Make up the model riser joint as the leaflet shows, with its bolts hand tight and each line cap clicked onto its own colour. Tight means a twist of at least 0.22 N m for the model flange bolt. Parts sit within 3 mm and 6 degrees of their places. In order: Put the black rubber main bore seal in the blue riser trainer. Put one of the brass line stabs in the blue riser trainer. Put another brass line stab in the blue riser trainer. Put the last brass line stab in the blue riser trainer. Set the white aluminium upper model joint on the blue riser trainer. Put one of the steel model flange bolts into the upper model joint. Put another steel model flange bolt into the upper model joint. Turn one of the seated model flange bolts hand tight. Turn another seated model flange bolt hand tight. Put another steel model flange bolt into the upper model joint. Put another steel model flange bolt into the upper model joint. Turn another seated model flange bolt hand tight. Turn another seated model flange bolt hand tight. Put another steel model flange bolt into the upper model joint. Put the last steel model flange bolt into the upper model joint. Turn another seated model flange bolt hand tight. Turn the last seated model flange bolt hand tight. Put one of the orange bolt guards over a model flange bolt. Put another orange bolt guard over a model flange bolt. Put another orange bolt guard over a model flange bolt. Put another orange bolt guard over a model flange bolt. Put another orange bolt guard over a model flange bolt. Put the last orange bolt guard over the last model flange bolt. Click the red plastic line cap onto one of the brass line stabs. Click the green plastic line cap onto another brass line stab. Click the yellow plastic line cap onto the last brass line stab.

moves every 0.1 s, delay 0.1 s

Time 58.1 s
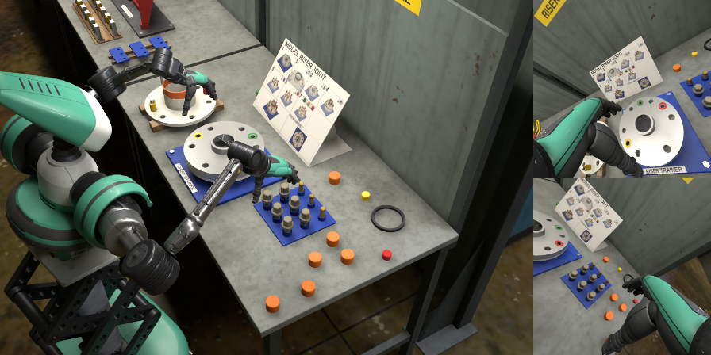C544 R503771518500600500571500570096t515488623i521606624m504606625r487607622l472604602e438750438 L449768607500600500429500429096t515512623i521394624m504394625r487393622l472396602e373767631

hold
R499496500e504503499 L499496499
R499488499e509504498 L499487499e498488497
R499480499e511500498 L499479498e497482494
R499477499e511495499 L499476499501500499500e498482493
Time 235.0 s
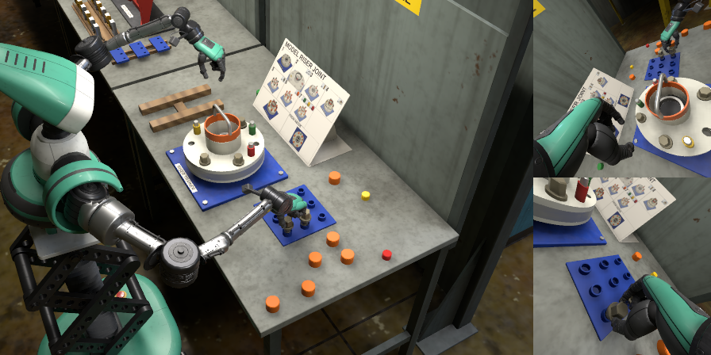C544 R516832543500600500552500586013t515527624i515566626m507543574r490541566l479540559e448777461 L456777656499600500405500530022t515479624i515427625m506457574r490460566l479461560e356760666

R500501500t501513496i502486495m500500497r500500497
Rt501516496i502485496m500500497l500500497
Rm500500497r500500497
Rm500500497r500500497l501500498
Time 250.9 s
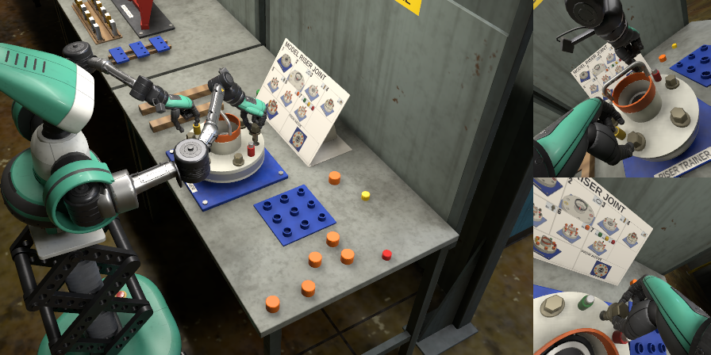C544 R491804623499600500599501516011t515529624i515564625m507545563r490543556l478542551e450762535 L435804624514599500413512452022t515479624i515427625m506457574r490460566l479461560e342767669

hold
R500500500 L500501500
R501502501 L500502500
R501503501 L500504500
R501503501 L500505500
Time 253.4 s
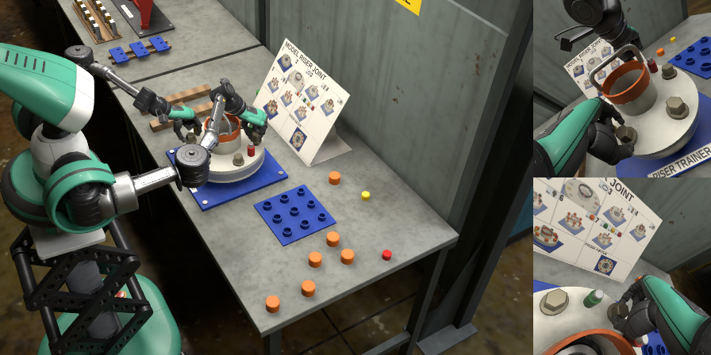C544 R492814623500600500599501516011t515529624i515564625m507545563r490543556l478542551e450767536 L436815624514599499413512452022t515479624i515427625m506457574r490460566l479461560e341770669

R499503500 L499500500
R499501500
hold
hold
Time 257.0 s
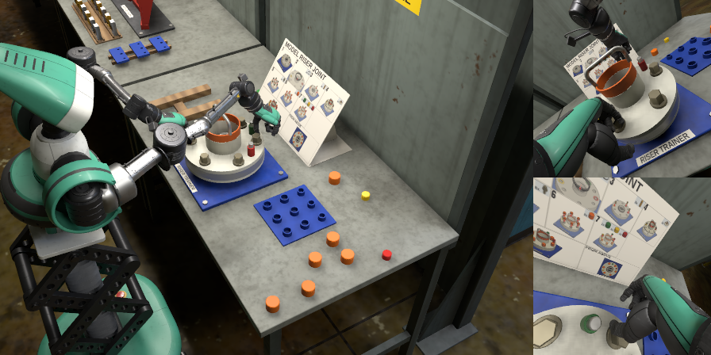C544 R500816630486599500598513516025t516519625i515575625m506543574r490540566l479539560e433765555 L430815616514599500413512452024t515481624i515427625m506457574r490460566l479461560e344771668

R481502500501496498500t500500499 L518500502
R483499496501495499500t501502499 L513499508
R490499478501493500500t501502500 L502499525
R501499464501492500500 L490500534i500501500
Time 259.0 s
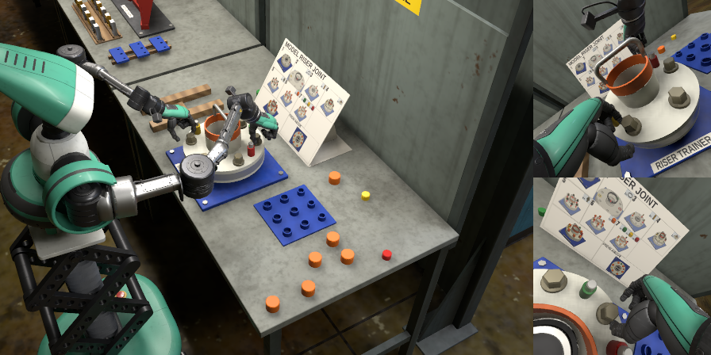C544 R498816621490599500587509548025t515520624i515575625m506543574r490540566l479539560e453770529 L430815626514599499413512452025t515481624i515424626m506457574r490460566l479461560e334770669

R489500517 L512500482i501504500
R494500519t509502501 L505500479i502506500
R502499522t513507501 L495500479i503510499
R504498520t515514501 L492500483i503514499
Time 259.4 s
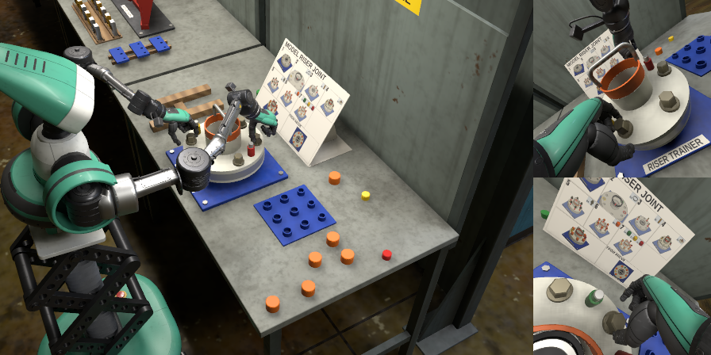C544 R497817626489599499587510548037t505508623i515575625m506543574r490540566l479539560e449769536 L433816620514599500413512451029t515481624i514416626m506457574r490460566l479461560e341771668

R489498511t512522500 L509501494i501515499
R476500494t503517498 L525501507i500509499
R485501472t497503499e526503457 L518500524i499498500e492495501
R506500460t495496500e523501455 L497499533i499495500e468492505
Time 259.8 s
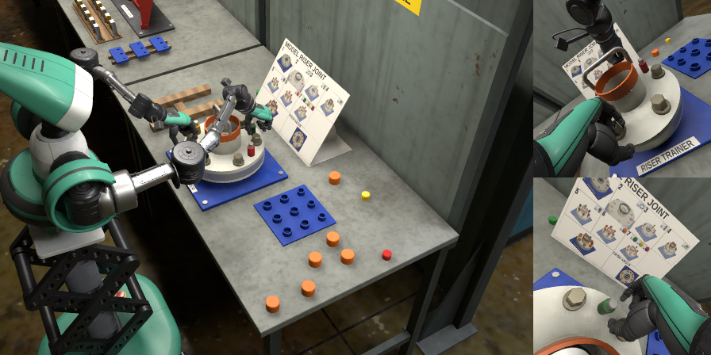C544 R492816631490599500587509548021t521523624i515575625m506543574r490540566l479539560e448769538 L435816618514599499413511452022t515481624i516431625m506457574r490460566l479461560e346772668

R522499474t495494501e510500479 L477498522e461494504
R525499497e497499507 L471499503e471497501
R509500511e492498516 L488500492i500499500
R492501515500500500500 L507501487
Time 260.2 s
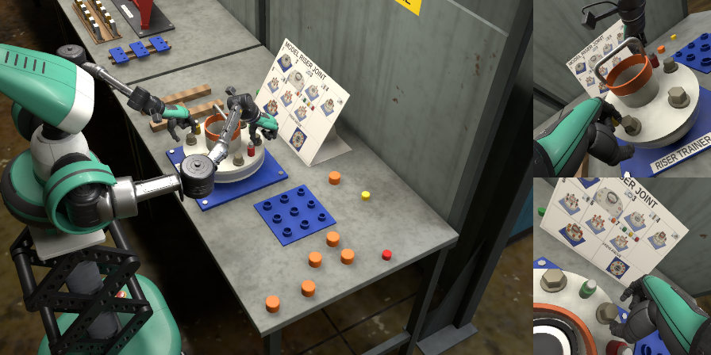C544 R498816621490599500587509548025t515519624i515575625m506543574r490540566l479539560e453769529 L430815626514599499413512452025t515481624i515424625m506457574r490460566l479461560e334770669

R489500517 L512501482i501503500
R493500519t509503500 L505500478i502506501
R502499521t512508500 L495500479i503510500
R505499520t514514500 L493501484i502514500
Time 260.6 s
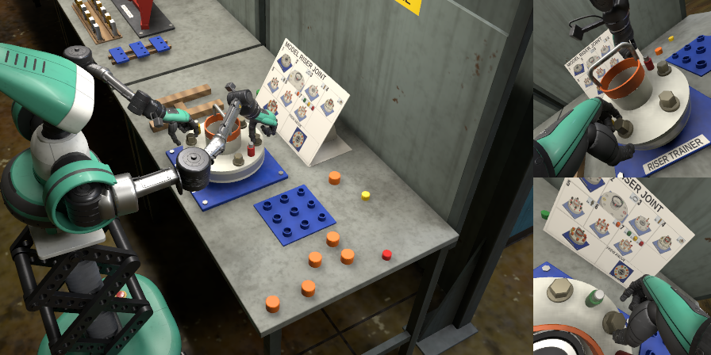C544 R497817626489599500587510548036t506508624i515575625m506543574r490540566l479539560e449769535 L432816620514599500413512451030t515481624i514415625m506457574r490460566l479461560e341771668

R490499510t510521500 L509501494i501515499
R476500494t503516499 L524501506i500510499
R485500472t498502500 L517500524i500502500
R505500460t495496500e522502456 L497499534i499496500
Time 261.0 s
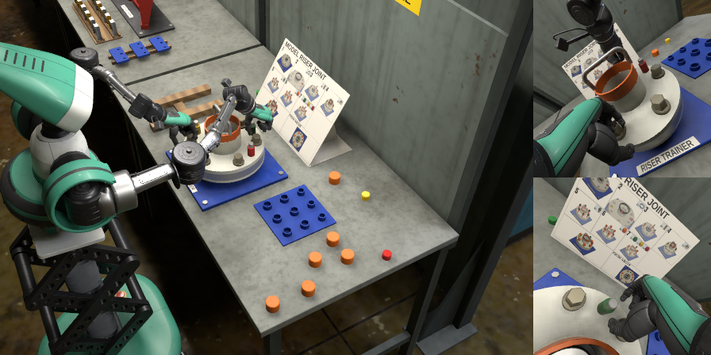C544 R492817631490599500587509548021t521523624i515575625m506543574r490540566l479539560e448769538 L435816618514599499413511452022t515481624i516431625m506457574r490460566l479461560e346772668

R521499474e510498479 L477499522i499494500
R525499497t497496500 L471499503
R509500511 L488500492
R492500515 L507501487i500501500
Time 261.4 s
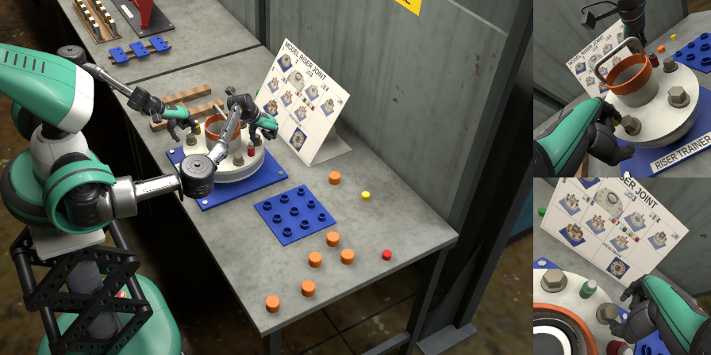C544 R498816621490599500587509548025t515519624i515575625m506543574r490540566l479539560e453769529 L429816626514599499413512452025t515481624i515424625m506457574r490460566l479461560e334770669

R489500517 L512501482i501504500
R494500519t509503501 L506500479i502506500e520501499
R502499521t513508501 L495500479i503510500e513499499
R504498520t515514501 L492500483i503514499
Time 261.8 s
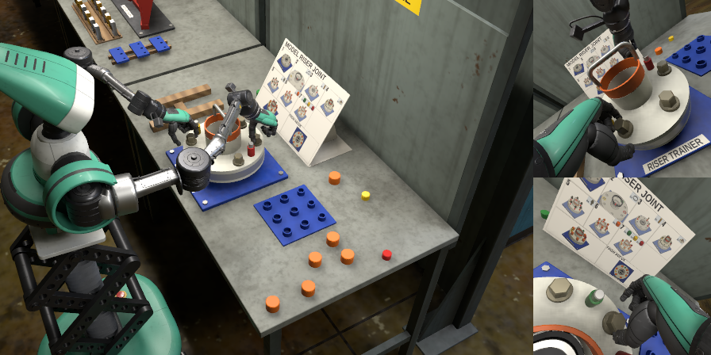C544 R497817626489599500587510548037t505507623i515575625m506543574r490540566l479539560e449769536 L433816620514599500413512451030t515481624i514416626m506457574r490460566l479461560e341771668

R489498511t512522500 L509501494i501515499
R475500496t504518499 L525501505i500509499
R483501480t498503500 L519500516i499499500
R499500472t495497500e518500468 L503499523i499495501
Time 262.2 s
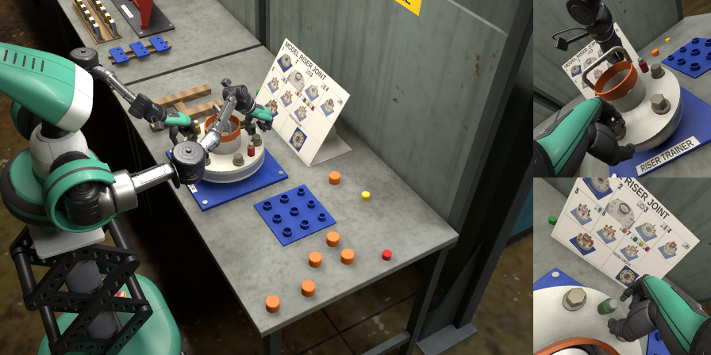C544 R492817631490600500587509548021t521523624i515575625m506543574r490540566l479539560e448769538 L435816618514599499413511452022t515481624i516431625m506457574r490460566l479461560e347772668

R503499481t494494500 L496499518
R500499494
hold
L500500500
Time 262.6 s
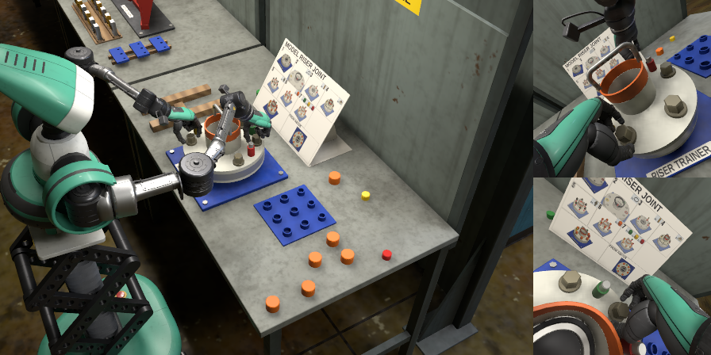C544 R492817623490600500587508548025t515519624i515575625m506543574r490540566l479539560e453769529 L436816624514599499413512452024t515481624i515426626m506457574r490460566l479461560e341771668

hold
hold
R500499499
L500500499
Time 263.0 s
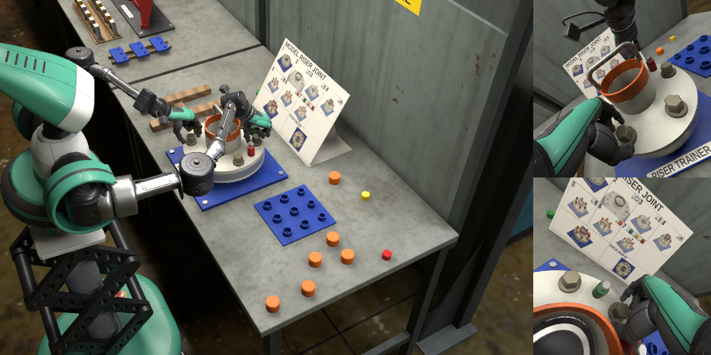C544 R492817623490599500587509548025t515519624i515575625m506543574r490540566l479539560e453769529 L436816624514599499413511452024t515481624i515426626m506457574r490460566l479461560e341771668

hold
hold
L500499500
hold
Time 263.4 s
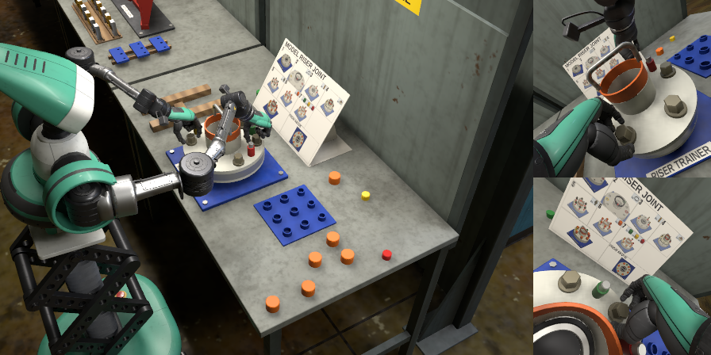C544 R492817623490599500587509548025t515519624i515575625m506543574r490540566l479539560e453769529 L436816624514599499413511452024t515481624i515426626m506457574r490460566l479461560e342771668

R501500495 L499499505
R502500488 L498500511
R512500489 L488500508
R525500498 L475500499
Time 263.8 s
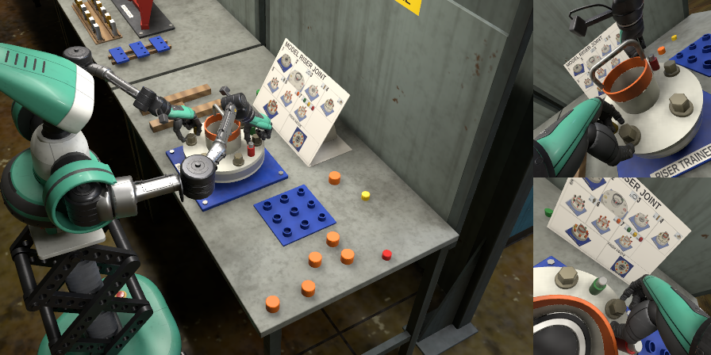C544 R493817620490599500587509548025t515519624i515575625m506543574r490540566l479539560e454769527 L435816627514599499413511452024t515481624i515426626m506457574r490460566l479461560e340771669

R519500508 L480500492
R498500513 L499500489e509498500
R488499516 L510500484
R490499518t505501500 L509499480i502505499
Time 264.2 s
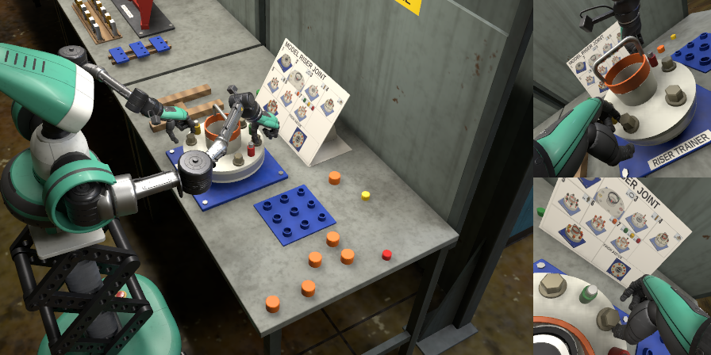C544 R498817623490599500587509548027t508518624i515575625m506543574r490540566l479539560e452769531 L431816625514599500414512451027t515481624i513420626m506457574r490460566l479461560e336771669

R498499521t510503501 L500500478i503509499
R506499522t514509501 L491500480i503513499
R497498517t516517501 L499500489i502514499
R479498506t513526500 L520501501i500508499
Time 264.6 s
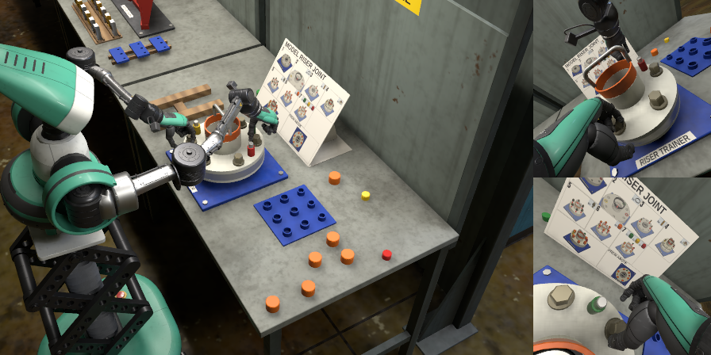C544 R497817630489599500587509548041t515503624i515575625m506543574r490540566l479539560e447769540 L430816616514599500413512452025t515481624i516426625m506457574r490460566l479461560e343772668

R479501485t503515499 L525501516i499499500
R496501462t497501500e525501454 L509500532i499496501
R515499464t494495500 L486499529i499496501
R526499486 L470499511
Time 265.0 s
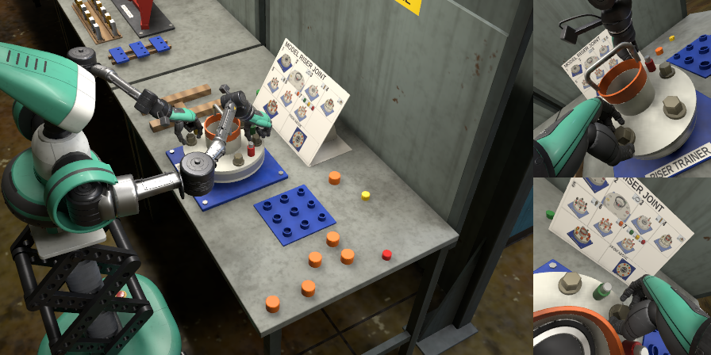C544 R493817622490600500588508548021t519523624i515575625m506543574r490540566l479539560e453770530 L436816626513599499413511452024t515481624i515427625m506457574r490460566l479461560e343772668

R518500506 L477500496
R498501514 L499501490
R489500516 L512501484e524499499
R491500518t506501501 L510500479e523500499
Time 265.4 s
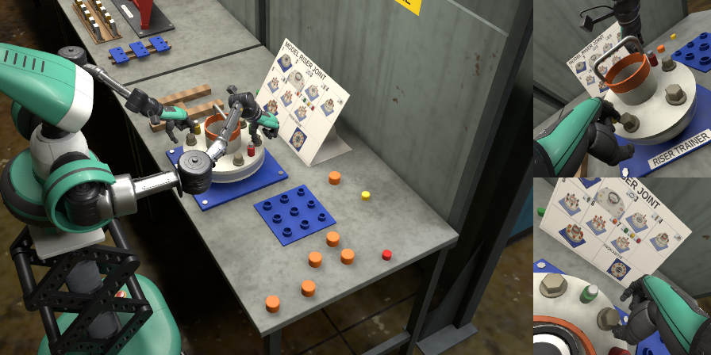C544 R497817623490599500587509548028t508516624i515575625m506543574r490540566l479539560e452769531 L430816625514599500414512451027t515481624i513421626m506457574r490460566l479461560e335771669

R499499520t510505501 L501499478i503508499
R507499521t512511501 L491500480i503512499
R498499516t512518500 L499501488i502514499
R480499503t505522499 L520501499i500512499
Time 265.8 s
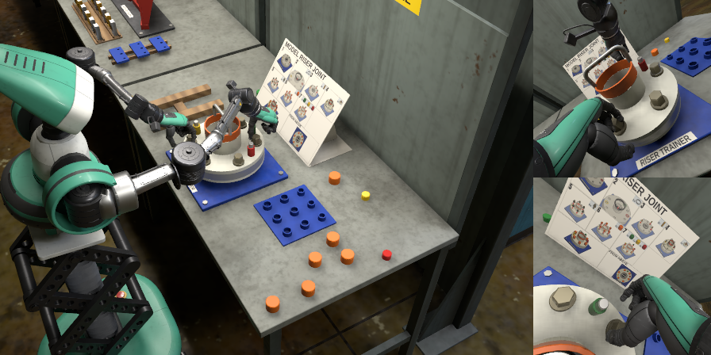C544 R497817631489599500587509548035t518509625i515575625m506543574r490540566l479539560e446769540 L430816616514599499413512452025t515481624i516424625m506457574r490460566l479461560e343771668

R478501483t500509499 L524500515i500501500
R496501461t497499500e525501453 L508500532i499496500
R515500465t495495500 L486499530
R527498487 L471498512
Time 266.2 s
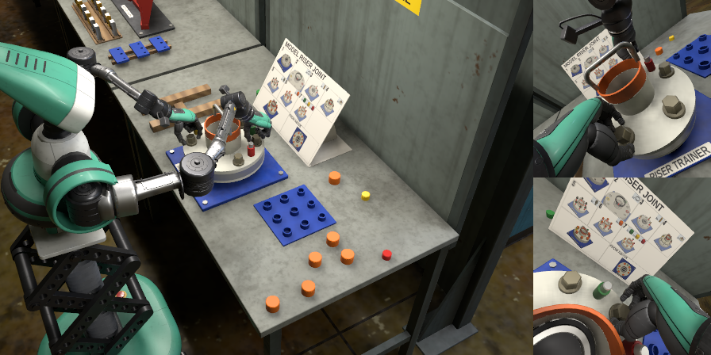C544 R493818622490600500588508548022t518523624i515575625m506543574r490540566l479539560e453770530 L436817625513599499413511452024t515481624i516427625m506457574r490460566l479461560e343772668

R518500506 L477500496
R498500514 L499501489
R490500516 L512501484
R491500517t506501501 L510500480
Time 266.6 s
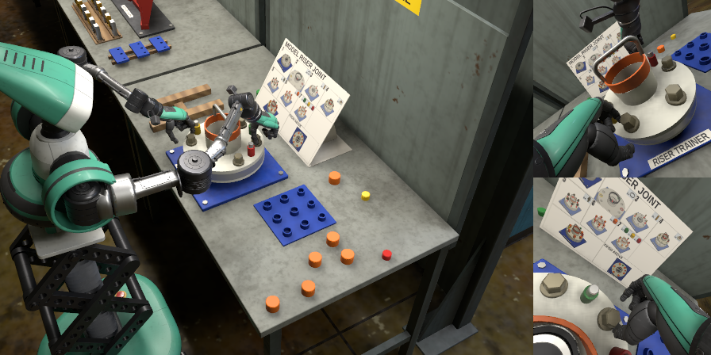C544 R497817623490599500587509548027t507517623i515575625m506543574r490540566l479539560e452769531 L431817625514599500414512451027t515481624i513420625m506457574r490460566l479461560e335771669

R498499520t511504501 L500500478i503508500
R506499522t514509501 L491500480i503512500e511499499
R497498517t517517501 L499501489i502514500
R480498506t512525500 L520501500i500509500
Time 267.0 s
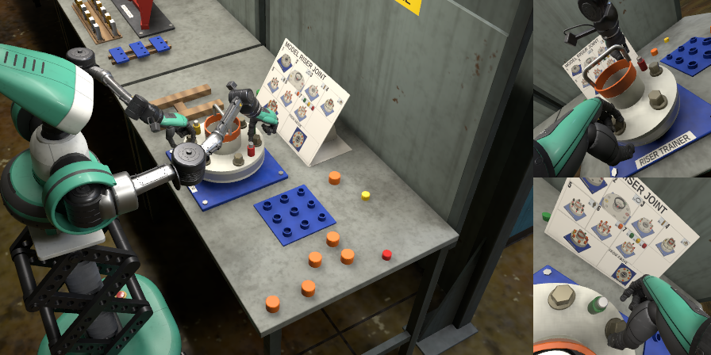C544 R497817630489599500587509548039t516505625i515575625m506543574r490540566l479539560e447769540 L430816616514599500413512452025t515481624i516425625m506457574r490460566l479461560e343772668

R480501484t502512499 L525501515i499499500
R496501462t496500500e525501453 L509500532i499496500
R515499464t494496500 L486499530
R526498486t495495500 L470498512
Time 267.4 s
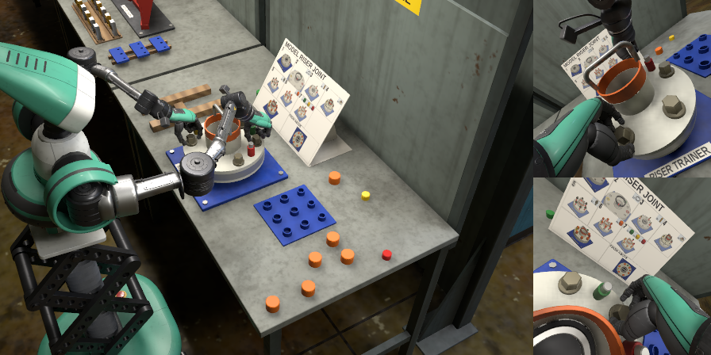C544 R493818622490600500588508548022t519523624i515575625m506543574r490540566l479539560e452770530 L436817625513599499413511452024t515481624i515427625m506457574r490460566l479461560e343772668

R518500506 L477499496
R498501514 L499501489i500501500
R489501516 L512501484
R491500518t506501501 L510500479i502504500
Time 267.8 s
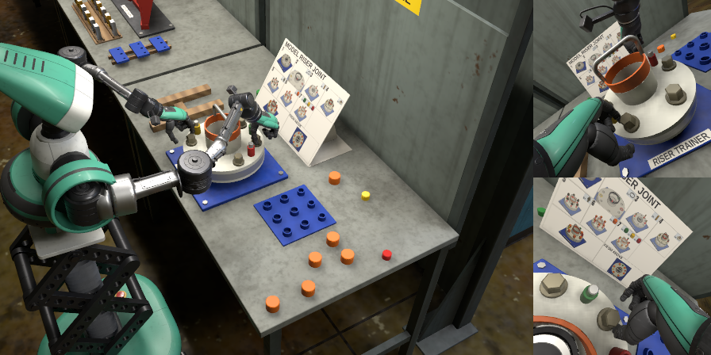C544 R497817623490599500587509548028t508516624i515575625m506543574r490540566l479539560e452769531 L430817625514599500414512451027t515481624i513421625m506457574r490460566l479461560e335771669

R499500520t511505501 L501500478i503508500e517500498
R507499521t513511501 L491500480i503512499e510499499
R498499515t512519500 L499501488i502515499
R480500503t504521499 L520501499i500510499
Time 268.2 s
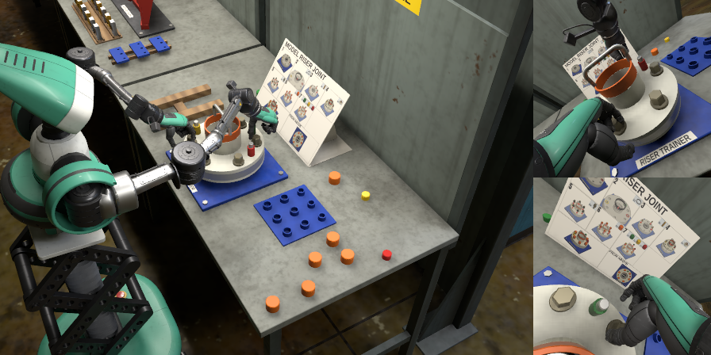C544 R497817631489599500587509548034t519510625i515575625m506543574r490540566l479539560e446769540 L430817616514599499413512452025t515481624i516425625m506457574r490460566l479461560e342772668

R478500487t499507499 L525500510i499500500
R493500473t496498500e519501465 L510499521i499496500
R503500475501490500500t495495500e516501467 L498499521502514499500
R501499488502474501500e511504474 L496499512505535499500
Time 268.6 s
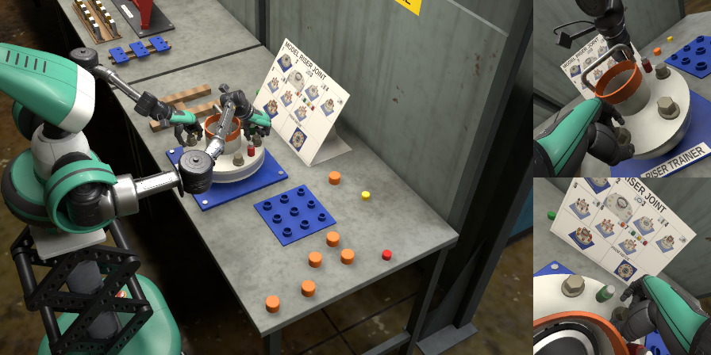C544 R492818625490600500587508549022t517522624i515575625m506543574r490540566l479539560e451770532 L437817622513599499412511454024t515481624i515427625m506457574r490460566l479461560e345772668

R499500498502473501500 L498500504505536499500i500499500
R501499501502486500500 L500499501502519499500
hold
R501500499
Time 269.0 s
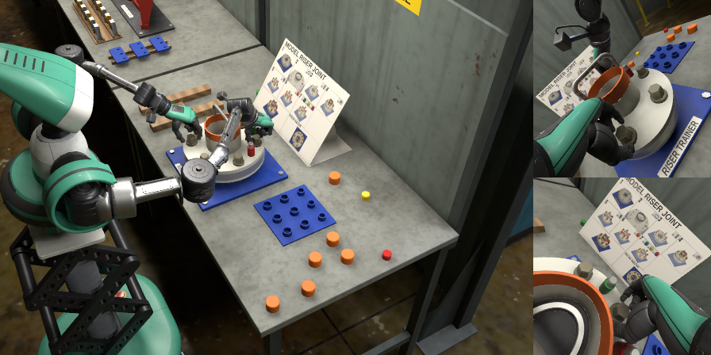C544 R492817624490600501570506572025t515519624i515575625m506543574r490540566l479539560e454771525 L436817624514599499401513490024t515481624i515426625m506457574r490460566l479461560e333770669

R500500499500500500500
hold
L499500501
L499501501
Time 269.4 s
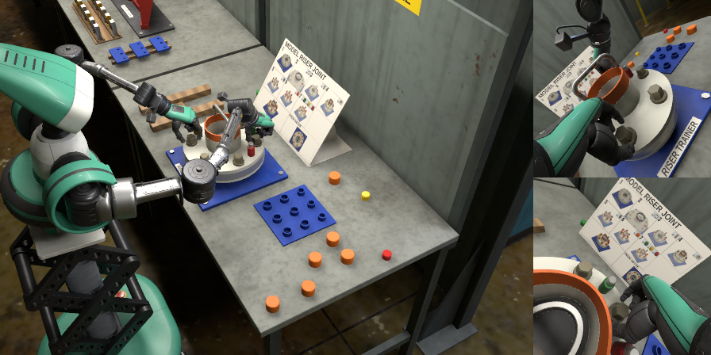C544 R492817623490600501569506572025t515519624i515575625m506543574r490540566l479539560e454771525 L436817624514599499401514490024t515481624i515426625m506457574r490460566l479461560e333770669

hold
hold
L500499500500499500500t500499500i500499500
R500499500500498500500t500506500i500494500 L500499500499492500500t500494500i500504500
R500500500500496500500t500512500i500489500 L500500500498486500500t500488500i500510500
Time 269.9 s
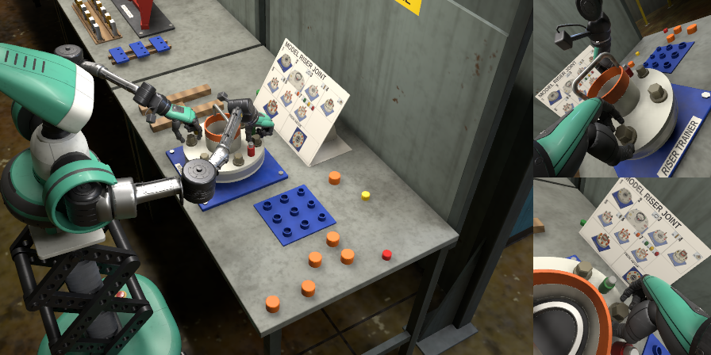C544 R492818623490600501569507572025t515519624i515575625m506543574r490540566l479539560e454771525 L436817624514599499401513490024t515481624i515426625m506457574r490460566l479461560e333770669

Ri500489500 Lt500489500i500510500
R499500499t500510500i501490500 Lt500490500i500510500
R500499499500501500500t501504498i501496498m500500499r500500499l500501499 Lt500496498i500503499
R500500500t502515495i503484494m500500497r500500497l501500498 L500499500500501500500t502484494i502514495m500500497r500500498l500499498
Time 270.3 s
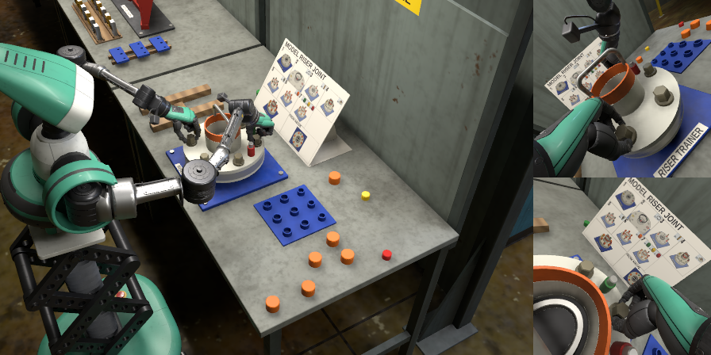C544 R492817623490600500567506574012t515528625i515566626m507543574r490540566l479539560e454772524 L436817624514599499404513477012t515472625i515434626m506457574r490460566l479461560e335770669

R500500500500501500500t503526489i505473488l501500497 L500500500500502500500t503473489i504525489r500500497l501500497
R500499500500503500500t503528489i505473488m500500497r500500497l501500497 L500499500501503500500t504470488i505527488m500500497l501499497
R499499501499509500500t503530488i501472488m500500497r500500497 L500499500502510500500t504469488i505528489m500500497r500500497l501499497
R499499501498516500500t507530488m500500497r500500497l501500498 L500499500502517499500m500500497r500500497
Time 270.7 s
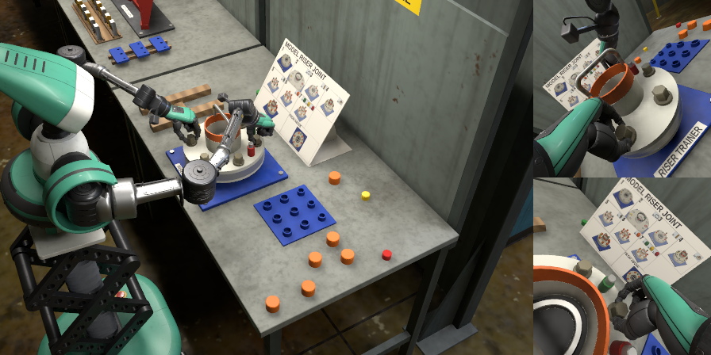C544 R492818623490600501569507572009t512529623i523562625m507543571r490540563l479539557e455771524 L436817624513599499403513480010t515471624i515435624m506456572r490460563l479461557e334770669

R500499499498519500500t507530488i505473489m500500497r500500497l500500498 L500498500503520499500m500500497l500500498
R500499499498519500500t508530488m500500497r500500497l500500498 L500499500503520499500t501470488i505528488m500500497r500500497l500500498
R500499499498519500500 L501499499503520500500
R499499500498518500500m500500497r500501497l500501498 L501499500502520500500t498471488m500500497r500499497l500499498
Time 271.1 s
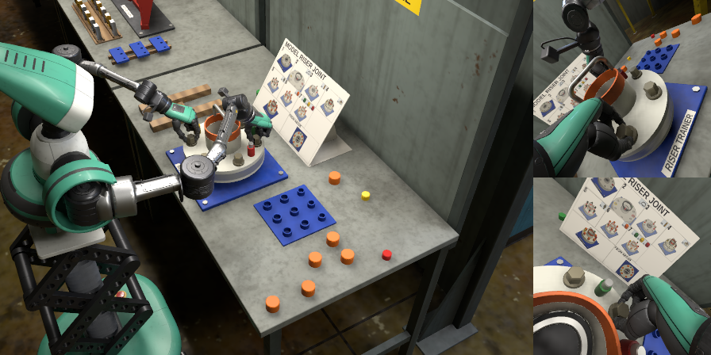C544 R492818623490600500585508553009t512529624i518563625m507543567r490540559l479539554e453770528 L436817625514599500401514507009t519470624i515435625m507456568r490460560l479460554e331769669

R499499501498518500500e493493514 L501499501502519499500
R500499500498517500500t511530488i501473488m500501498 L501499502502518499500t496471488m500500497r500499498l500499498
R500499500498516500500t513530488m500501498r499501499l500501499 L501499501502517499500e502495500
R500499500498515501500 L502499501502517499500t492471488i505528487m500499498r499499499
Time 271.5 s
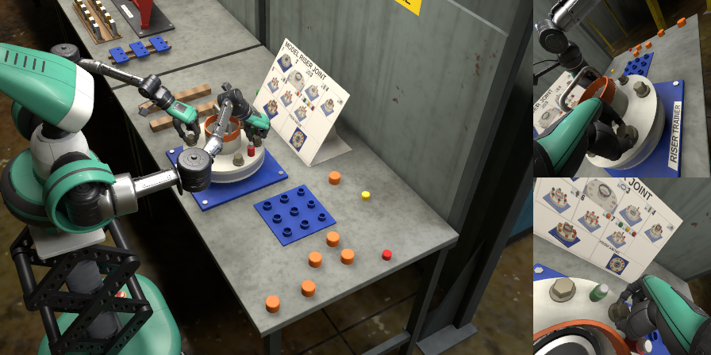C544 R492818624490600501595509529009t509529623i519563625m507544564r491541557l479540552e451768533 L436817625514599499407513534008t523469624i515436625m507456565r490459557l478459552e330769669

R500499499498515501500t516531487m500501499r499501499l500501499 L502499501502516500500
R499499499498514500500 L501499501502515500500t488471488i505528487r500499499
R500499498498512500500 L501499500502513500500
R500499498498510500500t519531487r500501500 L501499499502511500500
